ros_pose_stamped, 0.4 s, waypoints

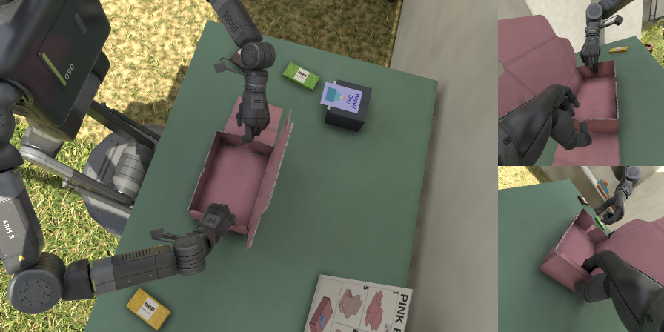R 437 -189 49, 17 8 -98, 4 100 9, 3, tips 15 40 123, 22 58 124, 7 59 123, -10 43 55, -22 42 51. L 420 66 92, -17 -31 -94, -50 85 -18, 20, tips 17 -23 106, 17 -71 108, 6 -44 75, -10 -40 66, -22 -39 60. Base. Camera 544 -383 1153, -7 32 -94, 96 29 3
right_pose: {position: {x: 0.4375, y: -0.1894, z: 0.0495}, orientation: {x: 0.026, y: 0.995, z: 0.042, w: 0.083}}
right_gripper: {position: 0.0034}
right_thumb: {thumb_x: 0.0154, thumb_y: 0.0400, thumb_z: 0.1230}
right_index: {index_x: 0.0225, index_y: 0.0579, index_z: 0.1243}
right_middle: {middle_x: 0.0072, middle_y: 0.0590, middle_z: 0.1234}
right_ring: {ring_x: -0.0097, ring_y: 0.0433, ring_z: 0.0552}
right_little: {little_x: -0.0218, little_y: 0.0418, little_z: 0.0506}
left_pose: {position: {x: 0.4201, y: 0.0656, z: 0.0924}, orientation: {x: 0.245, y: -0.953, z: 0.129, w: 0.125}}
left_gripper: {position: 0.0195}
left_thumb: {thumb_x: 0.0168, thumb_y: -0.0229, thumb_z: 0.1065}
left_index: {index_x: 0.0168, index_y: -0.0710, index_z: 0.1076}
left_middle: {middle_x: 0.0059, middle_y: -0.0439, middle_z: 0.0747}
left_ring: {ring_x: -0.0099, ring_y: -0.0399, ring_z: 0.0663}
left_little: {little_x: -0.0215, little_y: -0.0390, little_z: 0.0596}
base: {forward: 0.0000, left: 0.0000, turn_left: 0.000}

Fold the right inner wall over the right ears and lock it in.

right_pose: {position: {x: 0.4369, y: -0.1905, z: 0.0456}, orientation: {x: 0.026, y: 0.996, z: 0.040, w: 0.082}}
right_gripper: {position: 0.0000}
right_thumb: {thumb_x: 0.0173, thumb_y: 0.0676, thumb_z: 0.1095}
right_index: {index_x: 0.0206, index_y: 0.0438, index_z: 0.1187}
right_middle: {middle_x: 0.0059, middle_y: 0.0469, middle_z: 0.1181}
right_ring: {ring_x: -0.0098, ring_y: 0.0433, ring_z: 0.0551}
right_little: {little_x: -0.0214, little_y: 0.0418, little_z: 0.0505}
left_pose: {position: {x: 0.4195, y: 0.0626, z: 0.0887}, orientation: {x: 0.176, y: -0.967, z: 0.130, w: 0.127}}
left_gripper: {position: 0.0197}
left_thumb: {thumb_x: 0.0164, thumb_y: -0.0231, thumb_z: 0.1064}
left_index: {index_x: 0.0167, index_y: -0.0707, index_z: 0.1079}
left_middle: {middle_x: 0.0059, middle_y: -0.0434, middle_z: 0.0746}
left_ring: {ring_x: -0.0102, ring_y: -0.0400, ring_z: 0.0665}
left_little: {little_x: -0.0209, little_y: -0.0390, little_z: 0.0589}
base: {forward: 0.0001, left: 0.0000, turn_left: 0.000}
